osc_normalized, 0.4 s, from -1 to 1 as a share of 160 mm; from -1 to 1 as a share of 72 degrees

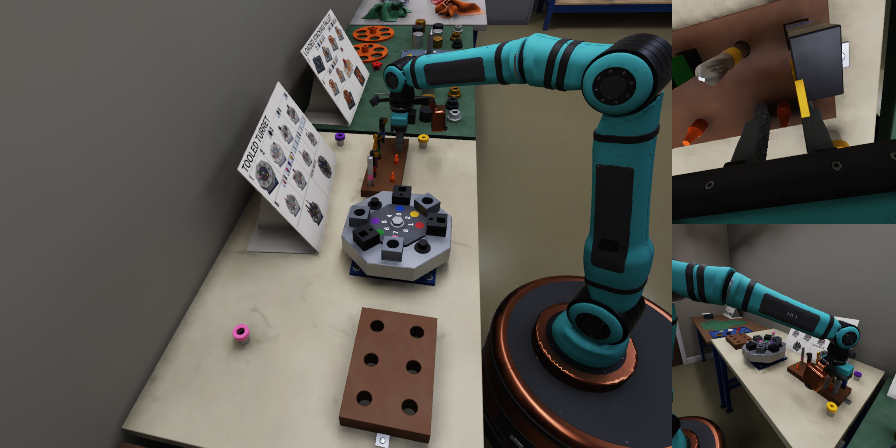R 622 -416 840, 0 0 -100, -3 -100 0, 30. Camera 557 710 1573, 19 -70 -69, -98 -19 -7

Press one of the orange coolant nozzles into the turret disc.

[0.000, 0.000, 0.000, 0.000, 0.000, 0.000, 1.00]
